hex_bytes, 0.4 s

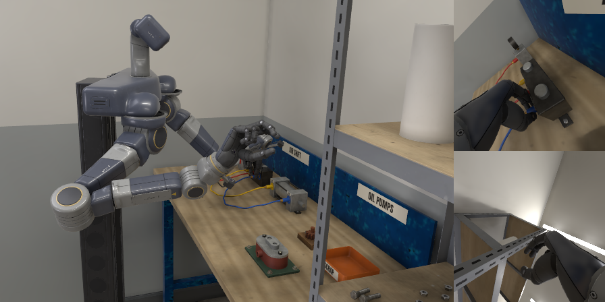R 116 277 1042, 78 -19 -59, 17 -85 50, 26, tips 15 27 124, 24 68 125, 7 68 125, -10 40 66, -21 39 60. L 153 691 1998, 3 100 1, 32 0 -95, 9, tips 14 -34 124, 24 -57 126, 6 -58 125, -10 -43 56, -22 -42 50. Base. Camera 745, 1 28 96, 100 -3 0

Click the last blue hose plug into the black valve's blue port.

7ED7FE7F3800800800BBA8008008008008008008008008008008008008008008008638147FF80E82982CFFF8047F37E680C7EC80C800800800800800800800800800800800800
